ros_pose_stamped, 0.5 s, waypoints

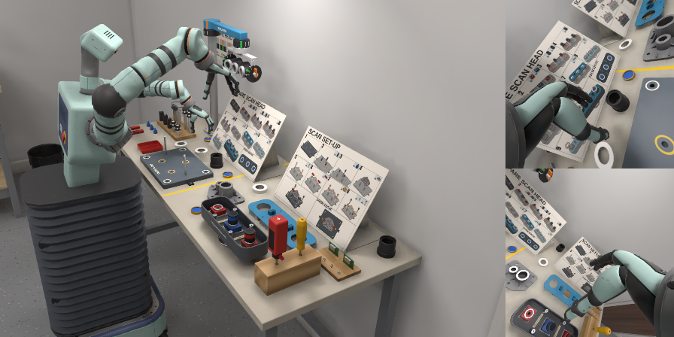R 391 -401 1264, 0 1 -100, 100 0 0, 81, tips 13 -10 103, 18 89 104, 3 90 105. L 498 60 948, -1 -2 -100, -87 50 -1, 55, tips 13 -5 104, 17 -73 105, 3 -73 105. Base. Camera -180 -1736 1746, 41 79 -46, 89 -45 1
right_pose: {position: {x: 0.3910, y: -0.4012, z: 1.2644}, orientation: {x: -0.707, y: -0.707, z: -0.003, w: 0.002}}
right_gripper: {position: 0.0806}
right_thumb: {thumb_x: 0.0127, thumb_y: -0.0104, thumb_z: 0.1033}
right_index: {index_x: 0.0178, index_y: 0.0890, index_z: 0.1043}
right_middle: {middle_x: 0.0034, middle_y: 0.0896, middle_z: 0.1053}
left_pose: {position: {x: 0.4983, y: 0.0596, z: 0.9481}, orientation: {x: 0.502, y: -0.865, z: 0.009, w: 0.010}}
left_gripper: {position: 0.0548}
left_thumb: {thumb_x: 0.0126, thumb_y: -0.0054, thumb_z: 0.1045}
left_index: {index_x: 0.0172, index_y: -0.0730, index_z: 0.1053}
left_middle: {middle_x: 0.0032, middle_y: -0.0727, middle_z: 0.1052}
base: {forward: 0.0000, left: 0.0000, turn_left: 0.000}

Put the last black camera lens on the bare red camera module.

right_pose: {position: {x: 0.3906, y: -0.4021, z: 1.2642}, orientation: {x: -0.707, y: -0.707, z: -0.004, w: 0.002}}
right_thumb: {thumb_x: 0.0126, thumb_y: -0.0103, thumb_z: 0.1033}
left_pose: {position: {x: 0.4981, y: 0.0593, z: 0.9484}, orientation: {x: 0.502, y: -0.865, z: 0.008, w: 0.009}}
left_thumb: {thumb_x: 0.0127, thumb_y: -0.0055, thumb_z: 0.1045}
left_index: {index_x: 0.0173, index_y: -0.0739, index_z: 0.1053}
base: {forward: 0.0060, left: 0.0282, turn_left: -0.001}
